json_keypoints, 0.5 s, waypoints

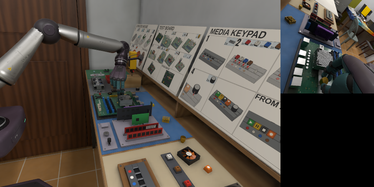R 598 87 49, 0 -1 -100, -40 -92 0, 10, tips 14 34 124, 24 60 125, 6 59 125, -10 43 56, -22 41 51. Base. Camera 404 -673 372, 34 86 -38, 94 -34 6
{"arm": {"points": [598.3, 87.7, 169.2, 604.3, 101.0, 49.1, 592.3, 73.2, 49.3], "thumb": [14.2, 34.0, 123.8], "index": [24.1, 59.7, 125.4], "middle": [6.4, 58.8, 124.7], "ring": [-10.3, 43.0, 56.2], "little": [-21.8, 41.3, 51.4]}, "base": [0.0, 0.0, 0.000]}

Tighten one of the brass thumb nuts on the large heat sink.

{"arm": {"points": [599.4, 88.4, 167.4, 607.2, 106.0, 47.3, 591.5, 69.8, 47.5], "thumb": [13.8, 28.9, 124.0], "index": [23.9, 64.7, 125.7], "middle": [6.1, 64.4, 124.8], "ring": [-9.7, 41.7, 56.2], "little": [-21.0, 40.4, 52.1]}, "base": [0.1, -0.1, 0.000]}
